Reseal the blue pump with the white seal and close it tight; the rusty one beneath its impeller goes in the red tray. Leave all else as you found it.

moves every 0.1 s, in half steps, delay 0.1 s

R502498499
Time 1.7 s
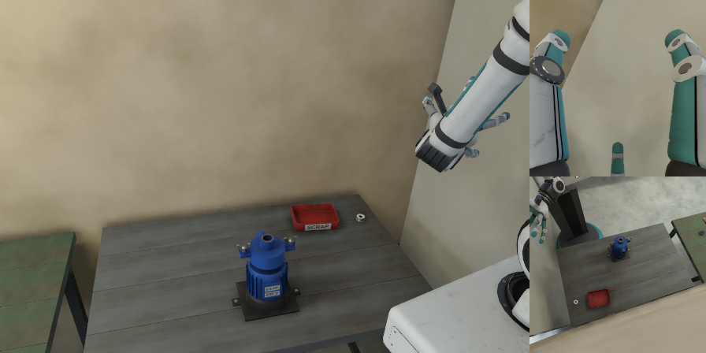C531 R617598476552511585578534447158t500410647i585472647m553573647r447573647l415472647e602505370

B504500500
B514500500
B526500500
B535500500
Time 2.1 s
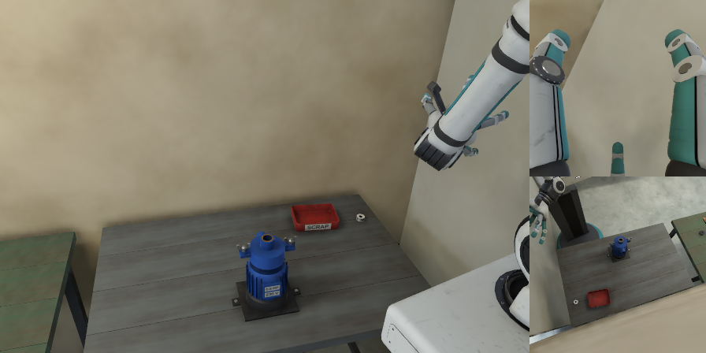C531 R617597478552511585578534448158t500410647i585472647m553573647r447573647l415472647e601505372

R497504510 B536500500
B529500500
B517500500
hold
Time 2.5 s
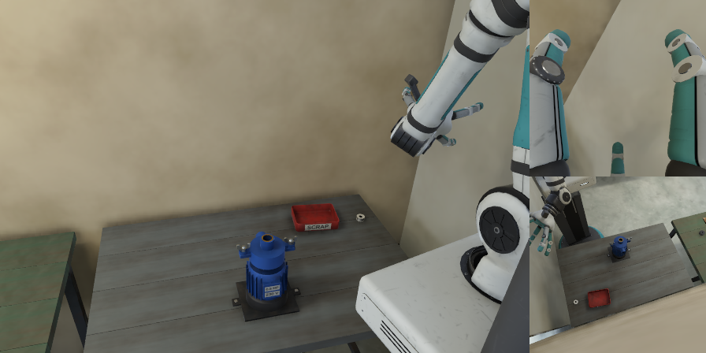C531 R609598493552511585578533447158t500410647i585472647m553573647r447573647l415472647e594505386

hold
hold
hold
hold
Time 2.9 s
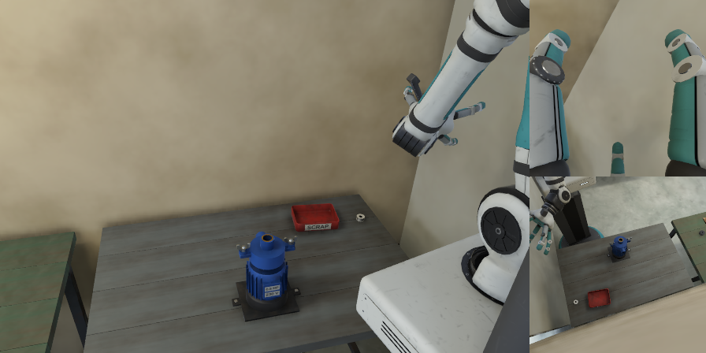C531 R610597491552511585578534448158t500410647i585472647m553573647r447573647l415472647e594505386

hold
hold
hold
hold
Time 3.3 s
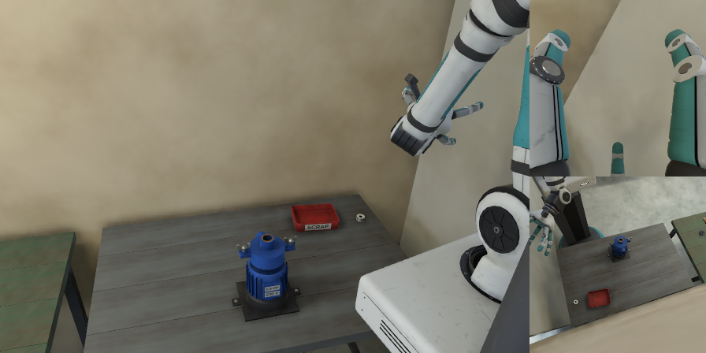C531 R610598492552511585578534447158t500410647i585472647m553573647r447573647l415472647e594505386

R502506499e500508500
R502520499e500522500
R502536501e500536500
R502546501e499544504
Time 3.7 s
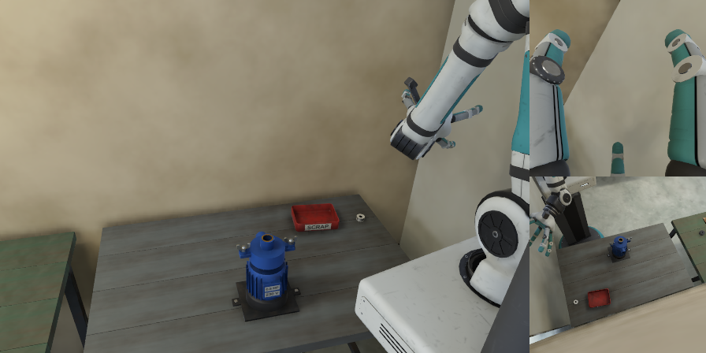C531 R610601492552511585578534447158t500410647i585472647m553573647r447573647l415472647e594507387

R502554499e496548513
R502550499e497544510
R502542499e499542502
R502538499e501540498
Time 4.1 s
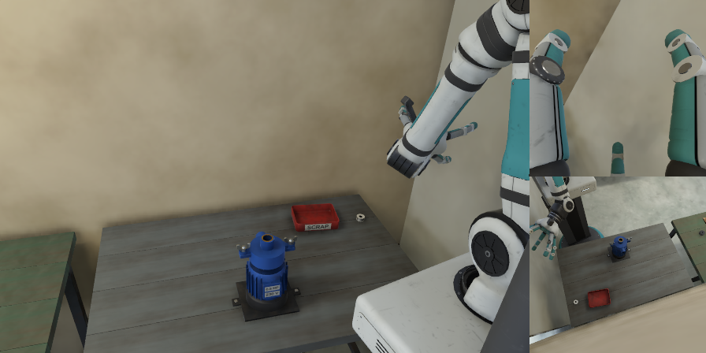C531 R610612492552511585578534448158t500410647i585472647m553573647r447573647l415472647e593517389

R502538499e501540496
R502540499e501542498
R502540499e500542500
R501538498e501540498
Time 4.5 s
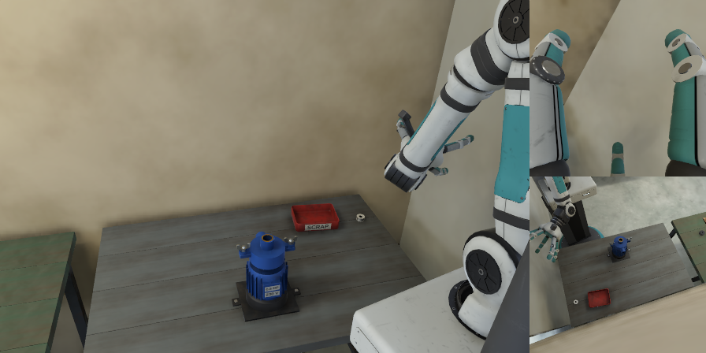C531 R610621492552511585578534447158t500410647i585472647m553573647r447573647l415472647e593526388

R500536500e501540496
R502528501e504538487
R502514499e504524487
Re502508492
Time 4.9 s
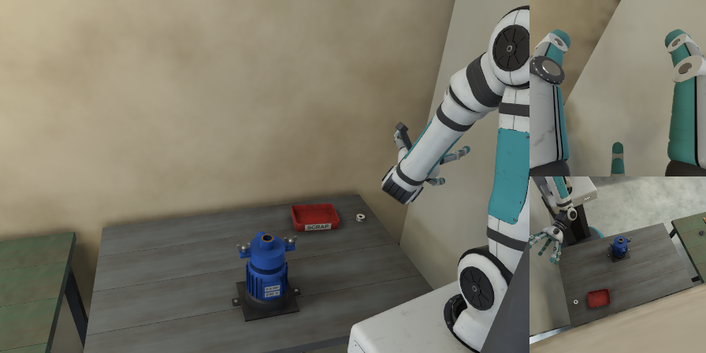C531 R610628492552511585578534447158t500410647i585472647m553573647r447573647l415472647e593534387

hold
hold
hold
hold
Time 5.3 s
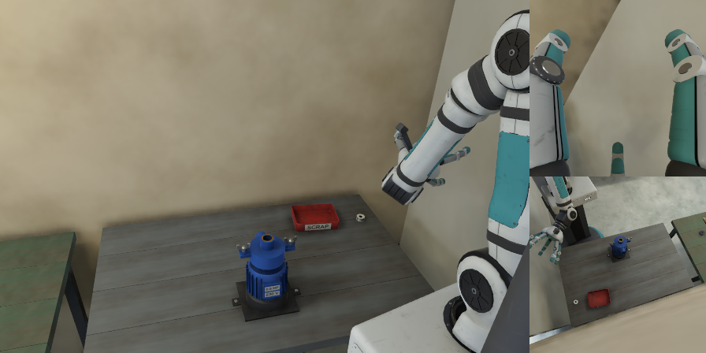C531 R610628492552511585578534447158t500410647i585472647m553573647r447573647l415472647e594535386

Ri503499499l497499499
Ri511497495l489497495
Ri514496493l486496493
Ri521493486l479493486
Ri517494488l483494488
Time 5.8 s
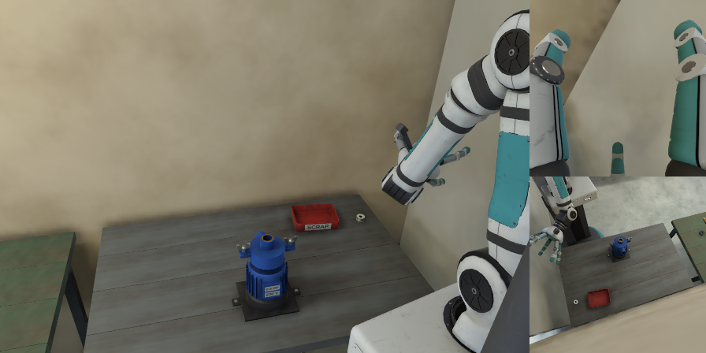C531 R610628492552511585578534447158t500410647i596469642m553573647r447573647l404469642e594535386

hold
Ri507498494l493498494
hold
hold
R497500497500500506500i502499498l498499498
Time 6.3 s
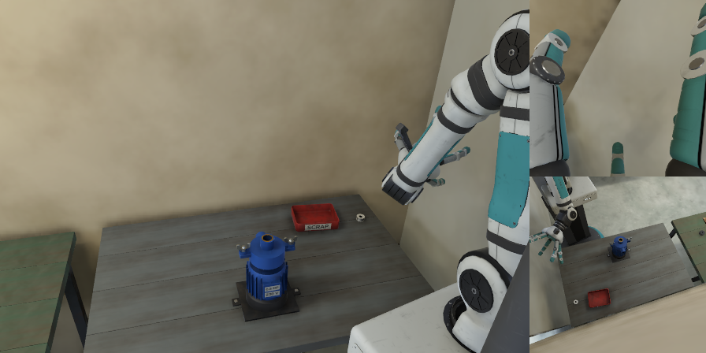C531 R610628492552511585578534447158t500410647i611464631m553573647r447573647l389464631e594535386

R489502495502500513500
R474504490504502528500
R459508484506504543500i501500499l499500499
R443508475509506561500
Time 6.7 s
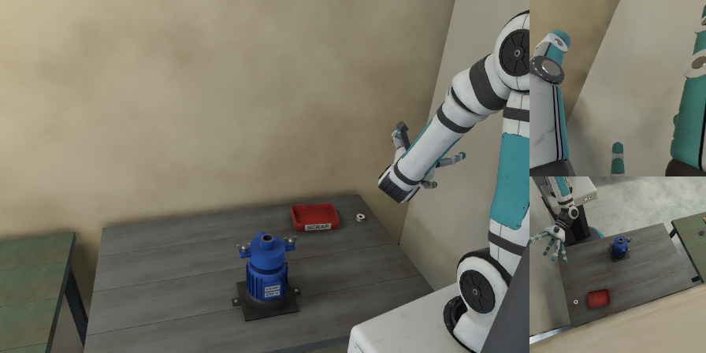C531 R604629490550519584569550448158t500410647i613463629m553573647r447573647l387463629e594534382

R433512467510510572500
R427514464508512578500
R427514464506516579500i502499498l498499498
R429514464504520578500
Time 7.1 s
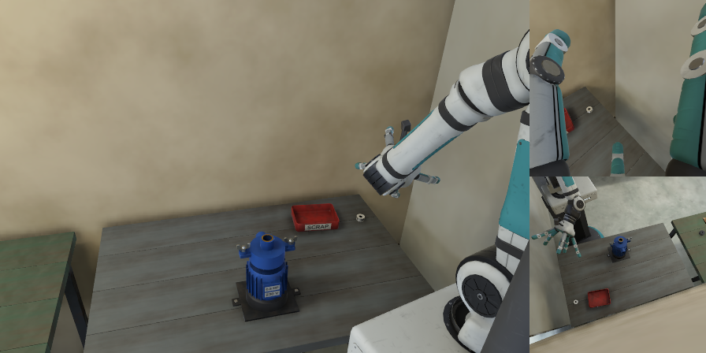C531 R590632483543536583534578448158t500410647i611464631m553573647r447573647l389464631e596533374

R429514466504522578500
R426516468502526578500i500500499l499500499
R426514468498530577500
R428514470495532574500
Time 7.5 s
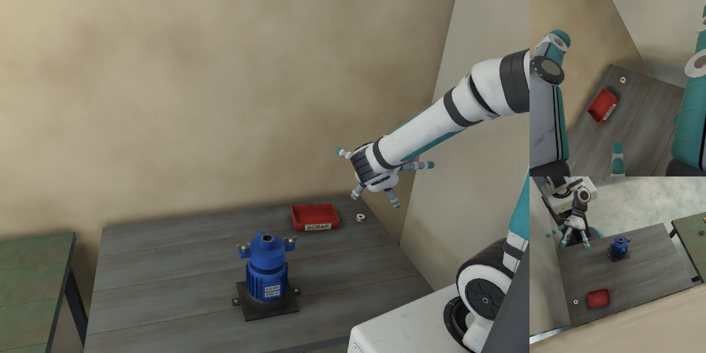C531 R574636476531556577476583450158t500410647i612463630m553573647r447573647l387463629e600533367

R428514468495534574500
R428516468492538571500i500500501
R428516468488540569500
R428516470486542569500i500500501
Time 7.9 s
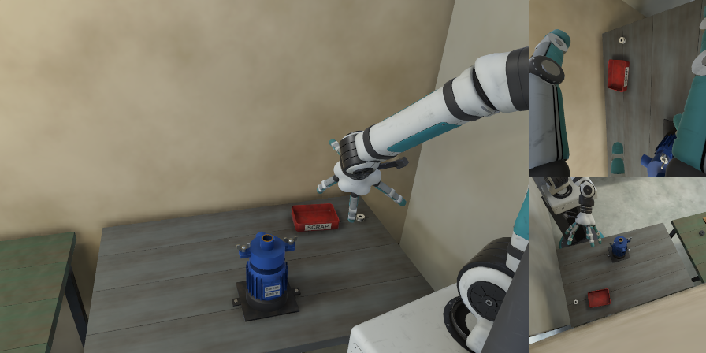C531 R557640468516572568426554460158t500410647i613463629m553573647r447573647l387463629e602533366

R428516468484542566500
R430516469481544563500
R430516469477548562500i501500499
R428516468475550562500
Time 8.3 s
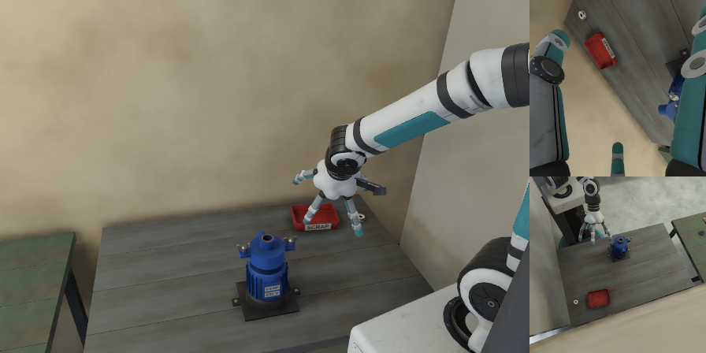C531 R541644461499583556401507487158t500410647i612464630m553573647r447573647l387463629e601533367

R428516468472550558500
R430518469469550555500
R430518469468550553500i502499498
R438516471467546547500
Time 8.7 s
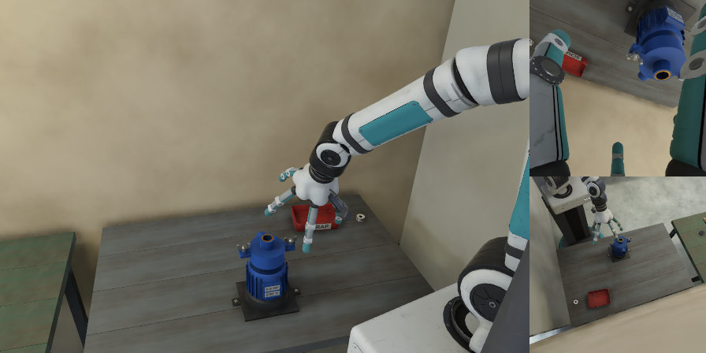C531 R524647454481589542409467527158t500410647i611464631m553573647r447573647l387463629e598533370

R447514476470538539500
R461510482477528529500
R476508489484518518500
R490504493491508510500
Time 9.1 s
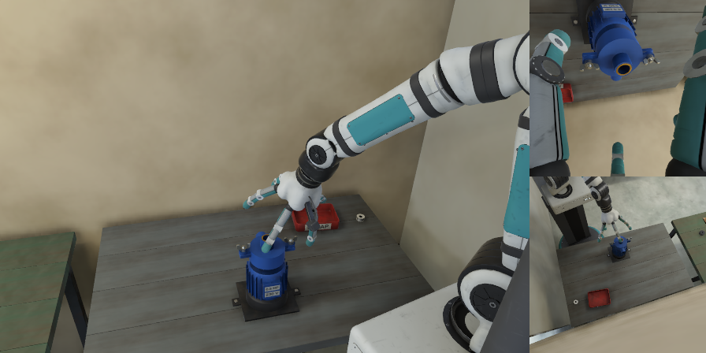C531 R513650449468589532431455556158t500410647i613463629m553573647r447573647l387463629e594534373

hold
hold
R504498501500500500500
hold
R501500502
